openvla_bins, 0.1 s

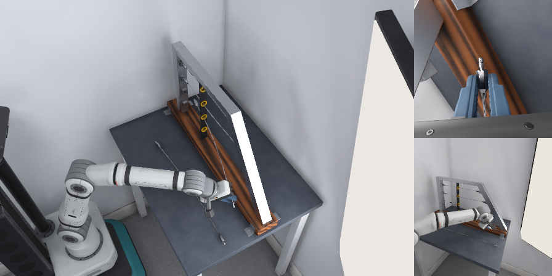R 88 223 1422, 59 35 73, -80 37 47, 12. Base. Camera 1322, -1 -64 -77

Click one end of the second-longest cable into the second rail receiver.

131 118 130 136 137 121 1 128 128 128
